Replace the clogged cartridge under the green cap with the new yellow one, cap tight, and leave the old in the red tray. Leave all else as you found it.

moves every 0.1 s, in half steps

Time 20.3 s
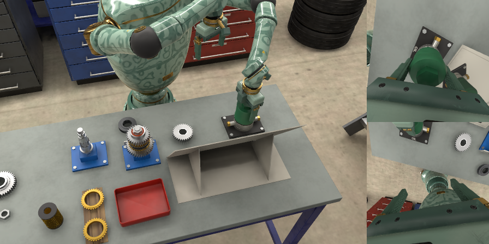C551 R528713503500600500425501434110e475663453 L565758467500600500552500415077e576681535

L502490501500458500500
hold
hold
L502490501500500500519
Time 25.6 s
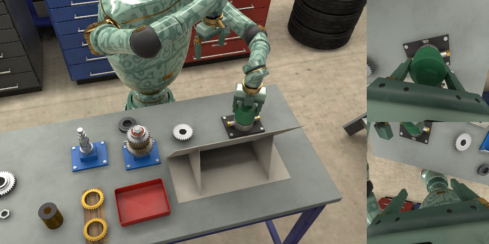C551 R528713503500600500425501433110e475663453 L565758467500600499600500492078e577720537

L499496502503392499500
L499496502503394499500
L499496502503394499500e506478499
L499496502503394499500
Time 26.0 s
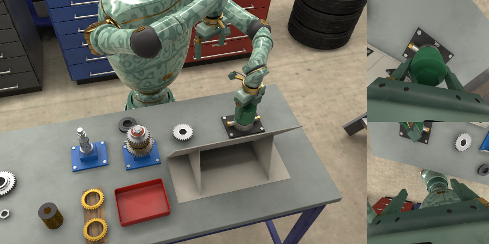C551 R528713503500600500425501433110e475663453 L565758467500600499580501560078e579714538

L499496502503394499500
L499496502503394499500
L499496502503394499500
L499494502502392501500
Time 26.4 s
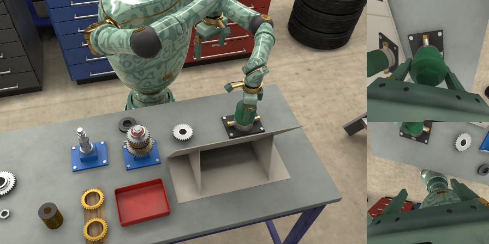C551 R528713503500600500425501434110e475663453 L565758468500600499501501600078e581709538

L499494502502392501500
L497494501502394501500
L497494501502394501500
L497494501502394501500
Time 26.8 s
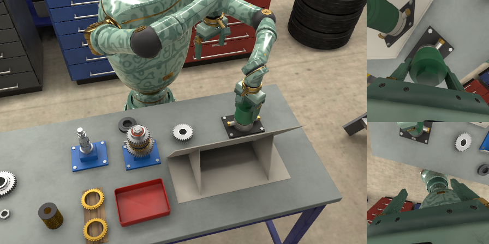C551 R528713503500600500425500433110e475663453 L565758468501600499428501569078e581702538

L500492500502392501500
L500492500502392501500
L500492500502394501500
L500492500502394501500
